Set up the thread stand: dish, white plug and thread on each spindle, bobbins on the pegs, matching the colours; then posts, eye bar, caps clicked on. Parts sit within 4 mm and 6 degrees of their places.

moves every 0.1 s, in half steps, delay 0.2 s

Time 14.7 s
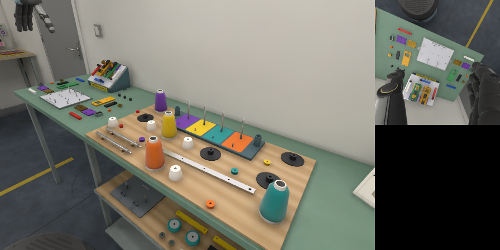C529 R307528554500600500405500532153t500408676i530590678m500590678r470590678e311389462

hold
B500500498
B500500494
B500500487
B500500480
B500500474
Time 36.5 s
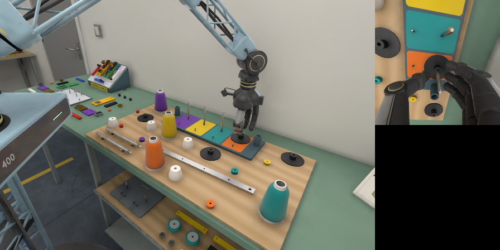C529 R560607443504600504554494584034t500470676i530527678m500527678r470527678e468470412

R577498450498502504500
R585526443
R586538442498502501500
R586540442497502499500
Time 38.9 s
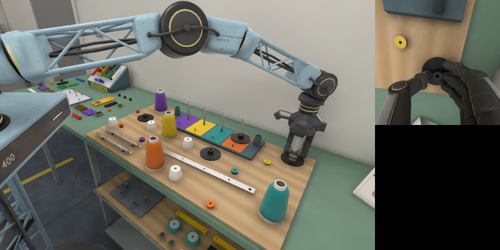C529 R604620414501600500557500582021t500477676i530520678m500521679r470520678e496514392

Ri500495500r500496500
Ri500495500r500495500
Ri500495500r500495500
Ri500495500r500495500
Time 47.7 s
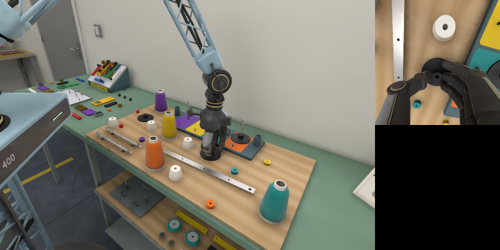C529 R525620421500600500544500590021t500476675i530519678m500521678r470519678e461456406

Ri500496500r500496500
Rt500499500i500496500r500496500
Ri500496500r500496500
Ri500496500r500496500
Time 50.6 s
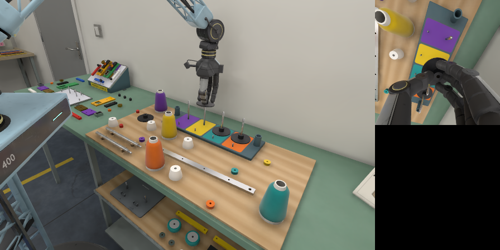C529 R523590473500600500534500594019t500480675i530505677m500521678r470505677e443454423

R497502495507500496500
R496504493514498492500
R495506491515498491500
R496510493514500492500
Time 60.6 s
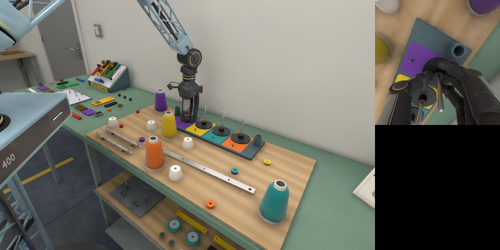C529 R504617487501600503522497598022t500479676i530509676m500524679r470509676e441464435

Rt500495500i500513501m500503499r500513501
Rm500500499
R500494500t500499500i500504501m500499500r500504501
R500470500t500496500i500505500m500503500r500506500
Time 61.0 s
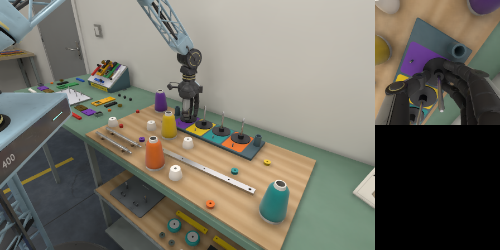C529 R504617487501600503522497598034t500472676i530524678m500529678r470523678e441464435

R499440498t500492500i500508500m500506500r500509500
R492410498t500490500i500511500m500510500r500511500
R482400497500496500500m500507500
R452416494500490500500m500503500
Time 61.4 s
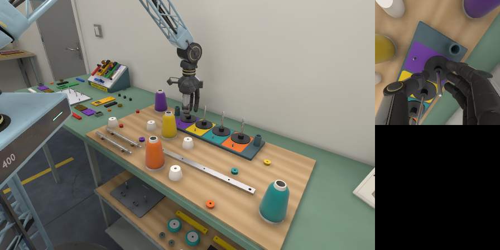C529 R504609487501600503522497597043t500467676i530531678m500533678r470531678e440461433

R421444490498484501500e445444475
R398478488498480501500m500499500e443454484
R391500487498476501500e449464489
R389514484497476499500
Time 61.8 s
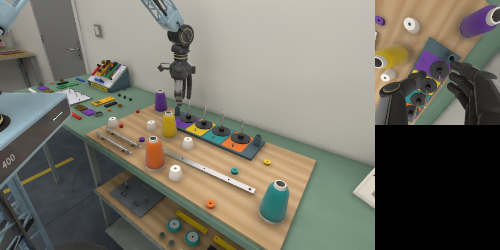C529 R492594486501600504514496599053t500461676i530537678m500538678r470537678e430448426

R389514484497476499500
R386514486498478501500
R388514487498478501500
R390514486498478501500
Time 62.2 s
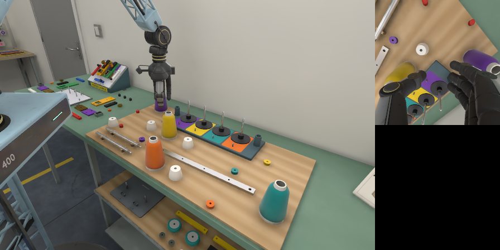C529 R469596483501600503497497600053t500461676i530537678m500537678r470537678e420441424

R387514485498476501500
R387514485498476501500e451486500
R387514485498476501500
R387516488497478499500
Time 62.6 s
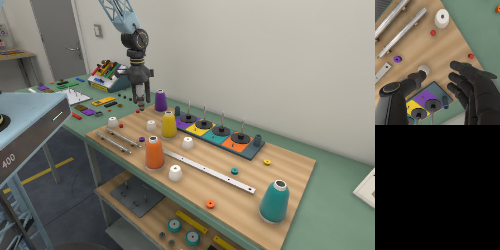C529 R446599480500600502481498598053t500461676i530537678m500537678r470537678e411436422

R391518487497478499500
R399528485498478501500
R413540488498482501500
R445546491500488500500
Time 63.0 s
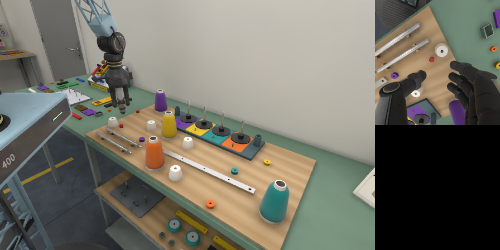C529 R423603478501600501465500594053t500461676i530537678m500537678r470537678e400434423

R472542496
R494526499
hold
R500500500
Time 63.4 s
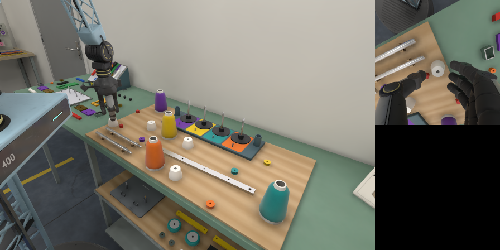C529 R413612476501600500458500591053t500461676i530537678m500537678r470537678e396437429

hold
R502502499t500502500i500498500m500498500r500498500
R502518499t500506500i500495500m500495500r500495500
R500536500t500509500i500492500m500492500r500492500
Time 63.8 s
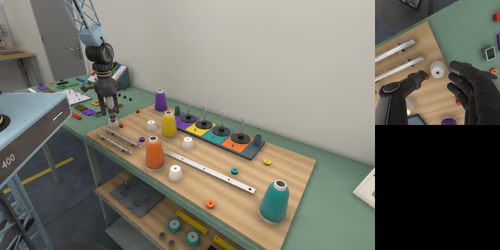C529 R413612476501600501458500591053t500461676i530537678m500537678r470537678e397438429

R500544500498498501500t500511500i500490500m500490500r500490500
R500536500t500511500i500489500m500489500r500489500
R500520500t500504500i500497500m500497500r500497500
Rt500502499i500502500m500498499r500502500
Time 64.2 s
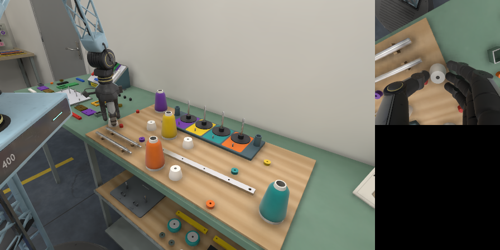C529 R413619476500600500458500591036t500470676i530528678m500529678r470528678e399442434

Rt500505497i500502499m500496498r500502499
Rt500507497i500500499m500495498r500500499
hold
Rt500507498i500499500m500494499r500499500
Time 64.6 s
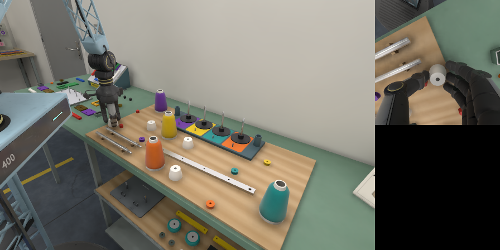C529 R413620476500600500457500590037t500470676i530527678m500530678r470526678e400444435

Ri500499500
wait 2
R518482503500504500500
R541464505500510500500
R569450509502514499500e518476468
R586448510500518500500e525478468
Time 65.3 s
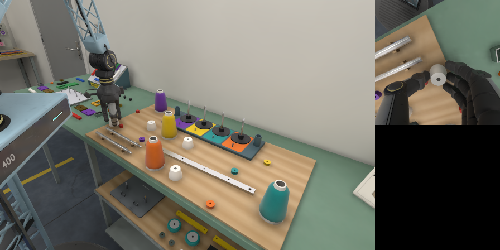C529 R416618477500600500459500591037t500471675i530525677m500531678r470525677e400443435

R597450513500520500500e533484473
R603454511500522500500e536490478
R603458511500522500500e533496482
R602460512500522500500m500491498r500499500e532500487
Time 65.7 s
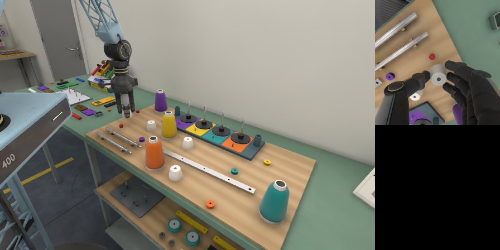C529 R433608479500600500471500596037t500472675i530525677m500531678r470525677e405439428

R603462514500520500500
R604462513500522500500
R603462511500522500500
R602460512499522498500
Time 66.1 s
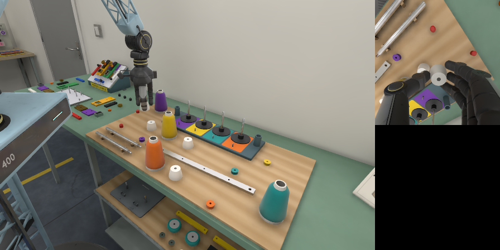C529 R455600481500600500486500599037t500472675i530525677m500531678r470525677e412438425

R602460512499520498500
R603462514502520499500e530516503
R604466513502522499500
R604470513500522500500
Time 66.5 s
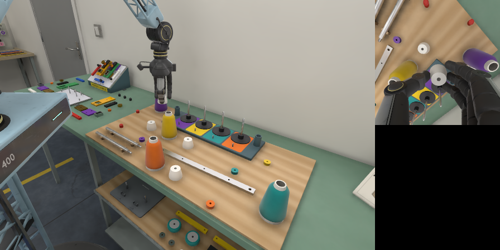C529 R476592484500600500502500600037t500472675i530525677m500531678r470524677e420440424

R602478512500522500500
R593492510500520500500
R565510507501514497500
R535522504
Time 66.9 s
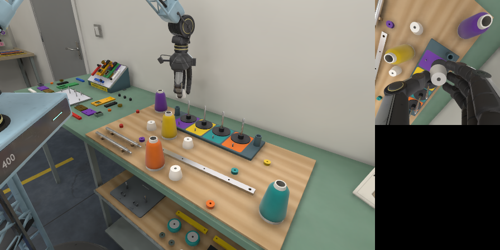C529 R497586486499600500517500598037t500472675i530525677m500531678r470524677e428446425

R511518503
hold
hold
hold
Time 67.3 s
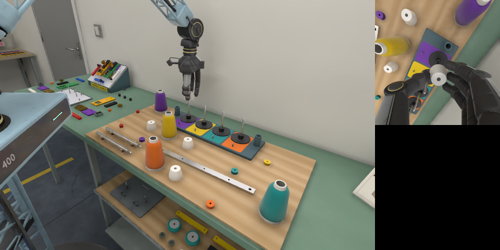C529 R504590487500600500522500598037t500472675i530525677m500531678r470524677e433451428

R499512498504500500500
R499524498509500499500
R500538496
R501548497e513522513
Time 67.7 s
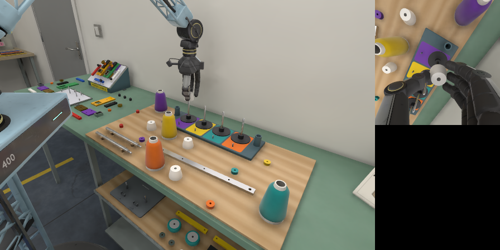C529 R504591487501600502521498598037t500472675i530525677m500531678r470524677e433451427

R498570501e517536524
R498582501t500504500m500493499e522544529
R502568499t500501500m500498500e520536521
R499544498t500499500m500501500e515524512
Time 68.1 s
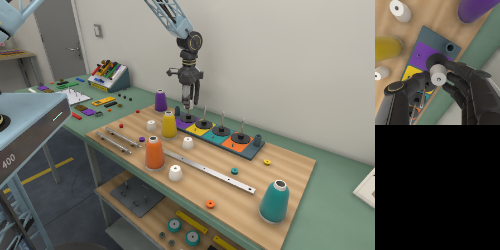C529 R504603487501600504521496598037t500472675i530525677m500531678r470524677e436455429

R499518498i500501500r500501500e508510505
Ri500502500r500502500e503502501
Rt500499500m500501500
R500500500t500497500i500504500m500503500r500504500
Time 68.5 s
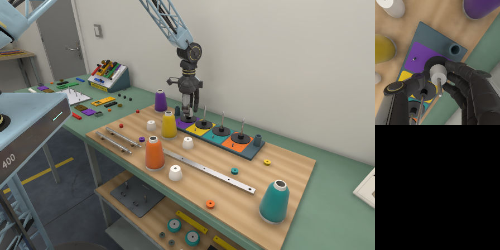C529 R504611487501600504521496598039t500470675i530526677m500533679r470525677e440461433

Rt500492499i500507500m500506499r500508500
Rt500493500i500507500m500504499r500508500
Ri500505501m500501500r500506501
Ri500503501m500499500
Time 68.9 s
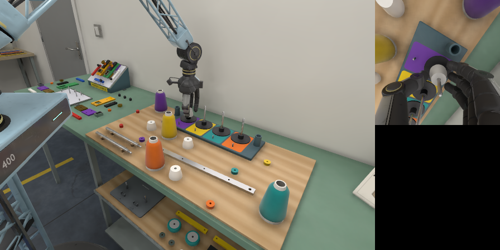C529 R504611487501600504521496598048t500466675i530531677m500537678r470531677e440461433

R499494498t500497500i500503500m500499500r500503500
R499474498t500498501i500502500r500502500
R495448496i500502500r500502500
R483422492
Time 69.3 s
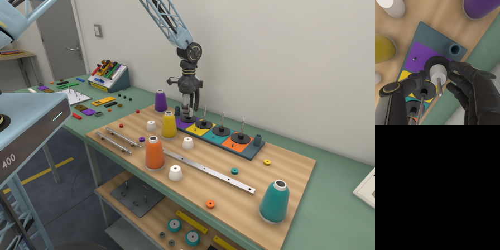C529 R504611487501600504521496598052t500462675i530536678m500537678r470536678e440460432

R466412486498502501500
R444420478e442436470
R424442469498502501500
R410470461497502502500
